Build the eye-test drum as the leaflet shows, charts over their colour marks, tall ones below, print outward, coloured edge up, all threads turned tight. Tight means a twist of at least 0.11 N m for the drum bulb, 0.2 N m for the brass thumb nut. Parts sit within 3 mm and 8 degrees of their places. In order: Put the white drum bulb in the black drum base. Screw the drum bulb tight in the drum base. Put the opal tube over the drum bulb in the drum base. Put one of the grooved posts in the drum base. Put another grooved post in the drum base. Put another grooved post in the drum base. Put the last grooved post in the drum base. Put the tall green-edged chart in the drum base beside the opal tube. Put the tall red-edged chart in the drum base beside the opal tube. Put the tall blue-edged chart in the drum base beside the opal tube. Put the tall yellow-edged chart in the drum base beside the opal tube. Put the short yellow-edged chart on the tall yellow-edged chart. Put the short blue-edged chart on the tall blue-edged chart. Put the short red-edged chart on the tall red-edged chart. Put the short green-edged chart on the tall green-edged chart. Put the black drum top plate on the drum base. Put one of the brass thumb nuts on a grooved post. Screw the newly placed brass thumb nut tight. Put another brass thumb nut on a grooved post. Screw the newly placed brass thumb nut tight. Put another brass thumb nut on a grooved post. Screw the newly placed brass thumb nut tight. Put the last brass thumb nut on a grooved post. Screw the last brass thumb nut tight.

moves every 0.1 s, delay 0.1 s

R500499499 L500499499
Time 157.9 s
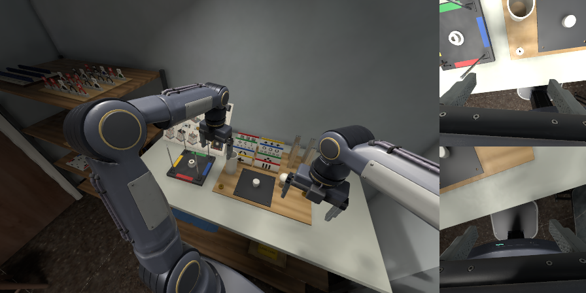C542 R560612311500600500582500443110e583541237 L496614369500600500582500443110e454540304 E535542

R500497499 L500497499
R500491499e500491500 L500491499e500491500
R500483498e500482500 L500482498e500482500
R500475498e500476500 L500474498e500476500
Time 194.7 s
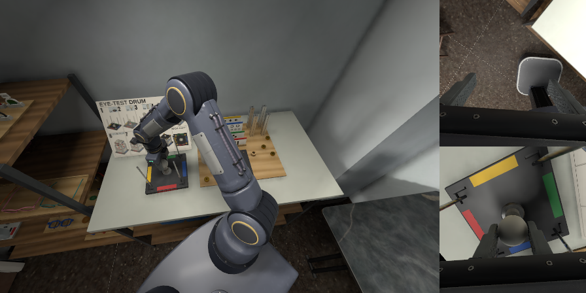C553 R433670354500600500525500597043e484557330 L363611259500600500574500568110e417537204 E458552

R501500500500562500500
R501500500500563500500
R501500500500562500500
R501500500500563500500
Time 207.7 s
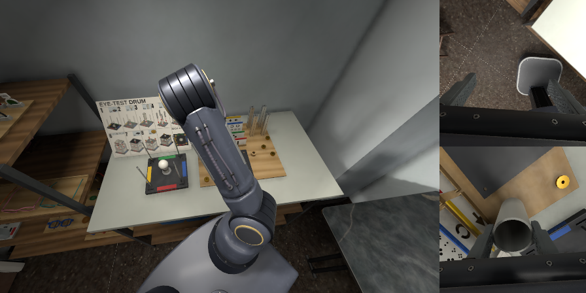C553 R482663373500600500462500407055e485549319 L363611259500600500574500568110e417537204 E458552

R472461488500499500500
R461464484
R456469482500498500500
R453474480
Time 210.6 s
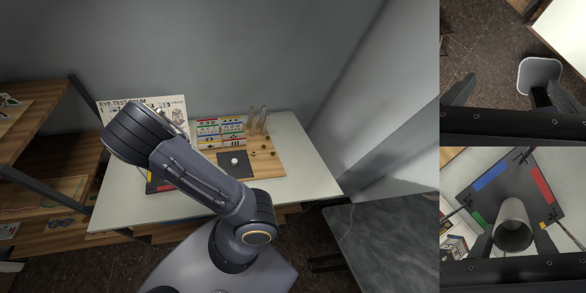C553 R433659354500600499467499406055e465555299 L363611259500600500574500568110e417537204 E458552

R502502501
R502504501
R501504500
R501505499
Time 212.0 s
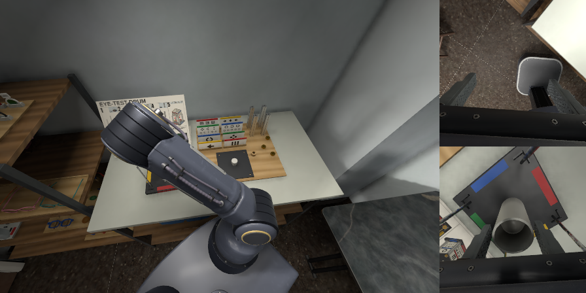C553 R433662355500600499467499406071e464556300 L363611259500600500574500568110e417537204 E458552

hold
R501492499
R501479499
R504466501500499500468
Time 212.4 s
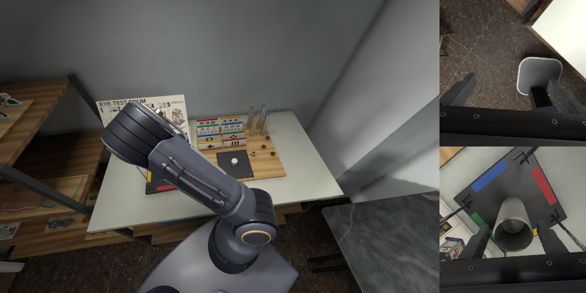C553 R433660354500600499467499406072e465556300 L363611259500600500574500568110e417537204 E458552

R508458504500498500500e514485492
R516459509500494500500
R527462515500490500500
R539469521500483500500
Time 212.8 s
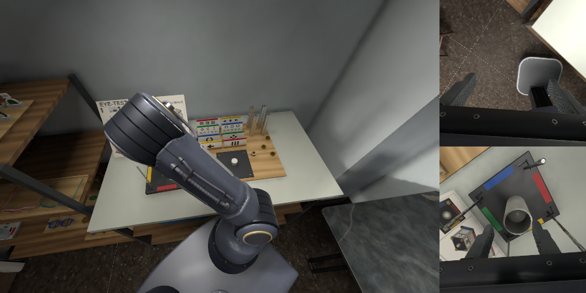C553 R437644357500600500473500404051e471550297 L363611259501600500574500568110e417537204 E458552

R548478526500477500500
R554486529500472499500
R555491530500469499500
R556495530500467500500
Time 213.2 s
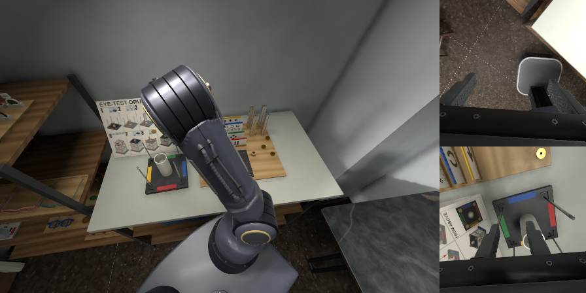C553 R457636368500600500507500400040e485542303 L363611259501600500574500568110e417537204 E458552

R555499529500467500500
R556502531500467500500
R554504530500468500500
R556505531500467500500
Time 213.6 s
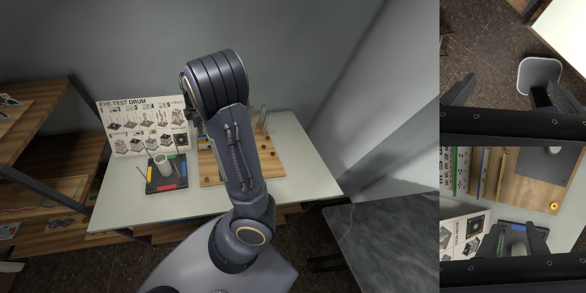C553 R479636380500600499551499414040e499540314 L363611259500600500574500568110e417537204 E458552

R555506529500467500500
R555506530501467500500
R555507530501467500500
R555506530501467500500
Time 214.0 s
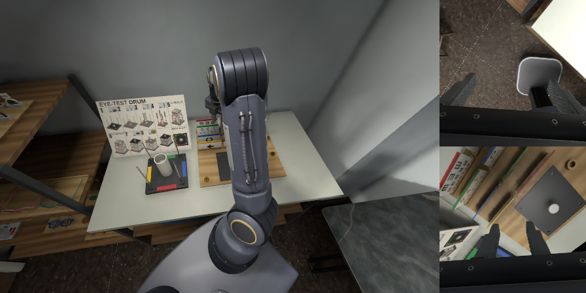C553 R501639393500600500584500446040e509542323 L363611259500600500574500568110e417537204 E458552

R554507529500467500500
R554506529500468500500
R555507529500470500500
R554506529501475500500
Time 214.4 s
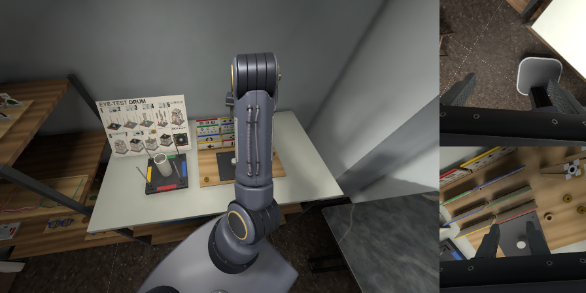C553 R523642405500600499599500489040e518548334 L363611259500600500574500568110e417537204 E458552

R553506528501481500500
R546505524500487500500
R536505518500493499500
R522503512
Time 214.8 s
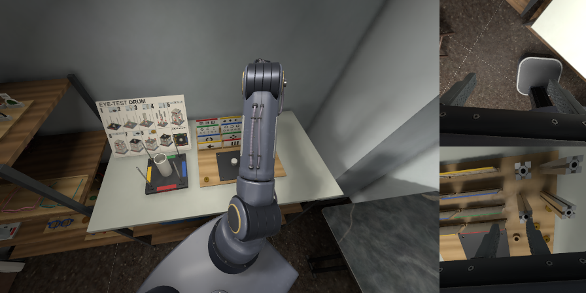C553 R543644416500600499599500514040e526558344 L363611259500600500574500568110e416537204 E458552

R510500505
R502498500501500500500
hold
hold
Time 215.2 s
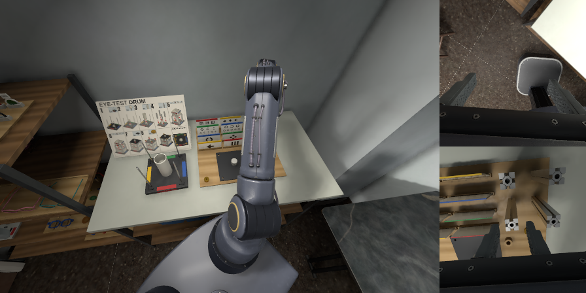C553 R547645419500600500599500514040e528562347 L363611259500600500574500568110e416537204 E458552

R500507498
R500516498
R500524498
R500525498
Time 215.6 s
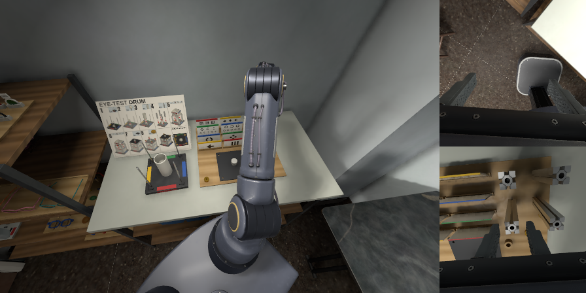C553 R547649418500600500599500514040e528562347 L363611259500600500574500568110e416537204 E458552

R500522498e496509507
R500515498500500500472
R500509498
R500504499
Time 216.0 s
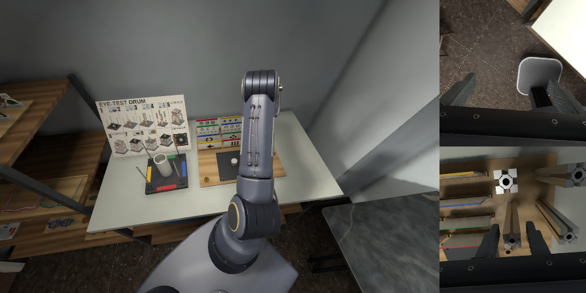C553 R547658418500600499599500514038e527566350 L363611259500600500574500568110e416537204 E458552

R500501499
hold
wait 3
R500486499
R500472499
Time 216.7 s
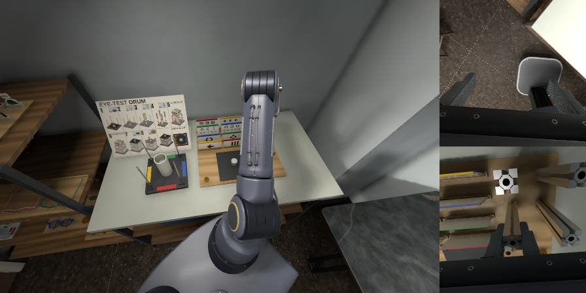C553 R547658418500600500599500514022e527566350 L363611259500600500574500568110e416537204 E458552

R500462499
R499462497
R492466493
R481471487
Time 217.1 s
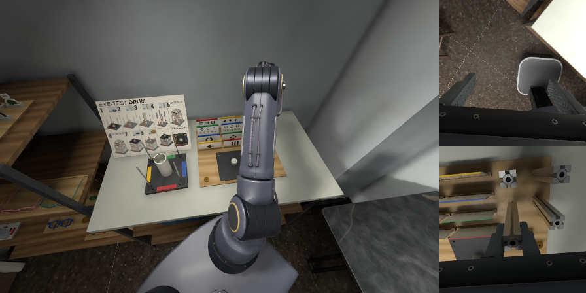C553 R547646418500600500599500514022e528561346 L363611259500600500574500568110e416537204 E458552

R469476479
R460479473
R455482468
R454484468
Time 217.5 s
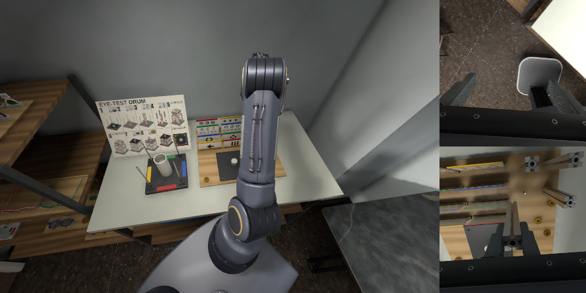C553 R536636411500600500599500514022e524551337 L363611259500600500574500568110e416537204 E458552

R454485468500499501500
R453486469
R455486469
R454485469
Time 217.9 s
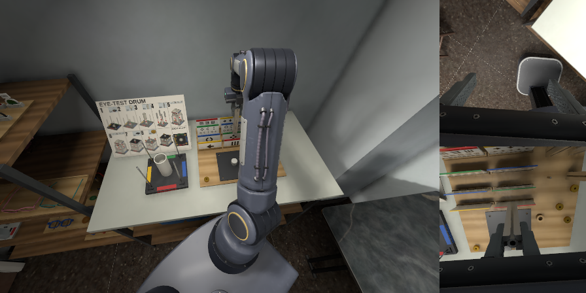C553 R517630398500600500599500515022e523542325 L363611259500600500574500568110e417537204 E458552

R454485469499499500500
R455486469
R454486469
R455486469
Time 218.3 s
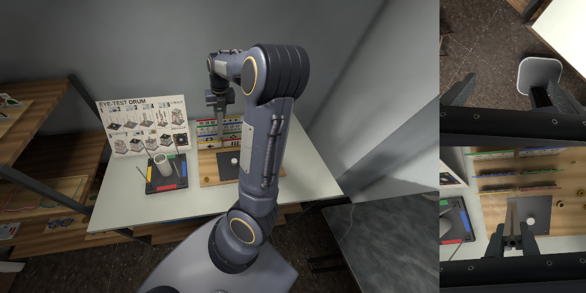C553 R497624386500600500599500516022e523538317 L363611259500600500574500568110e417537204 E458552

R453485468500499500500
R454486468
R454485469e488497491
R455486469e485497492
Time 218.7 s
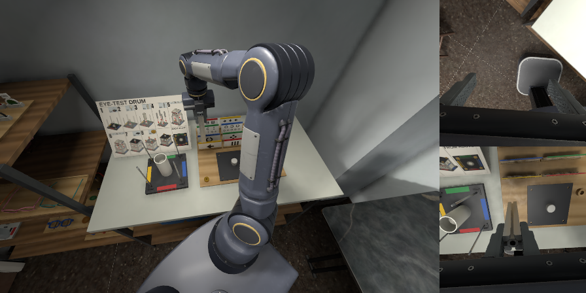C553 R478619373501600500599499517022e521536312 L363611259500600500574500568110e417537204 E458552

R455486469e484498493
R453485468500499501500e482499494
R455486469
R454486469
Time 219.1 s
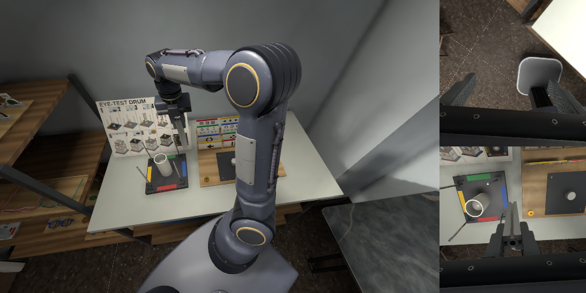C553 R460613361501600500599499517022e515535309 L363611259500600500574500568110e417537204 E458552

R455486469
R455486469499499500500
R454486468
R455487470
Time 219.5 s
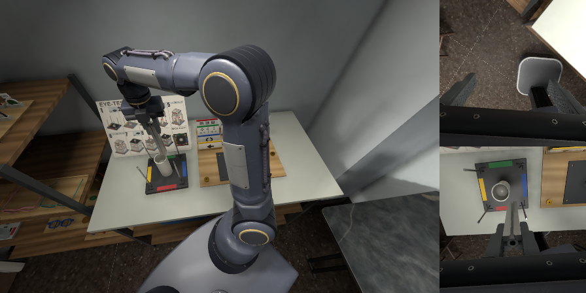C553 R440608348501600500598500518022e505536306 L363611259500600500574500568110e417537204 E458552

R459491472
R465497475
R475506482
R486511490
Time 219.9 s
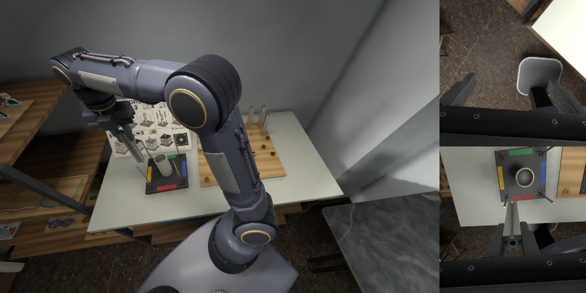C553 R423604336501600499598499518022e493538304 L363611259500600500574500568110e417537204 E458552

R495509496
hold
hold
hold
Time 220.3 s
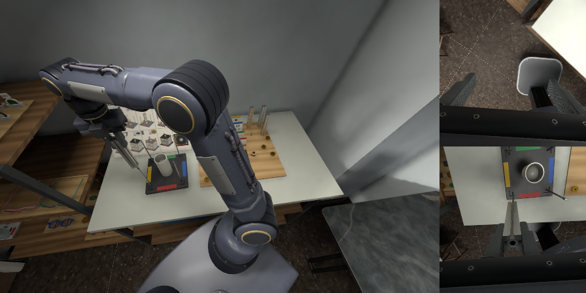C553 R419608334501600499598499518022e490540303 L363611259500600500574500568110e417537204 E458552

hold
hold
R502499501
hold
R502499500
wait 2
R502500500
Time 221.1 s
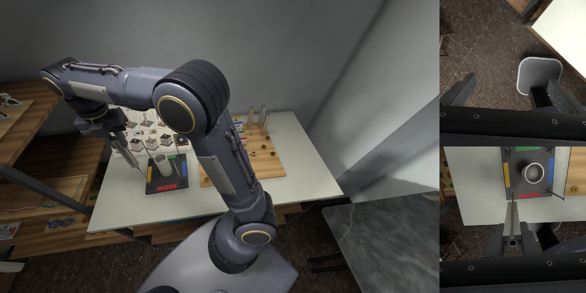C553 R419608334501600499598500518022e490540303 L363611259500600500574500568110e417537204 E458552

R502501500
R502503500
R502504500
R502504500
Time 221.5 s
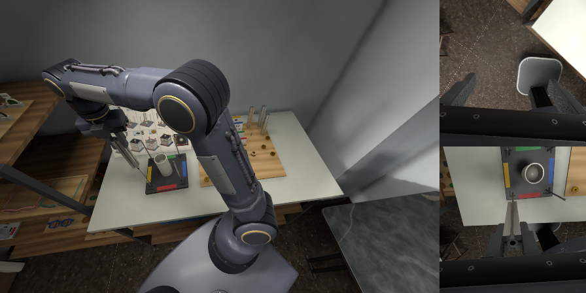C553 R419609334500600499598500518022e490540303 L363611259500600500574500568110e417537204 E458552

R501503500
R501503499501500500500
R502504498502500501500
R502504497502500501500
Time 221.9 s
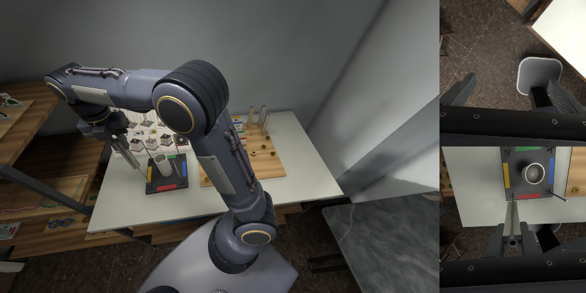C553 R419611334501600500598499518022e490540303 L363611259500600500574500568110e417537204 E458552

R502503496502500501500
R502503496
R502504497501500500500
R502505498
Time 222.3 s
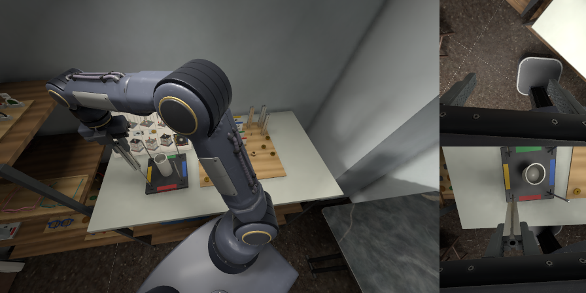C553 R419613333500600503598500518022e491539302 L363611259500600500574500568110e417537204 E458552

R501505499
R501505499
hold
R502501499
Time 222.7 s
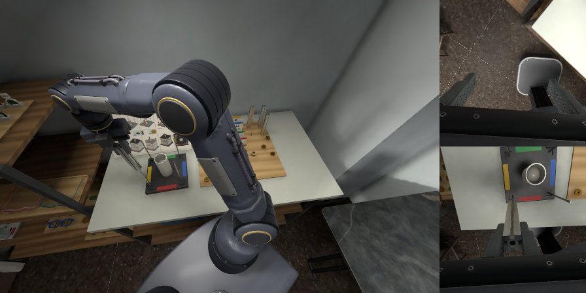C553 R419615333500600503598499518022e490539302 L363611259500600500574500568110e417537204 E458552

hold
hold
R501508502497500500500
R500518504496500499500
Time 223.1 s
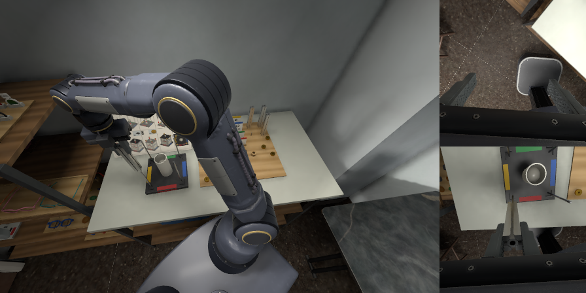C553 R419615333500600503598500518022e491539302 L363611259500600500574500568110e417537204 E458552

R500530504
R501536501499500500500
R502542500
R502543500
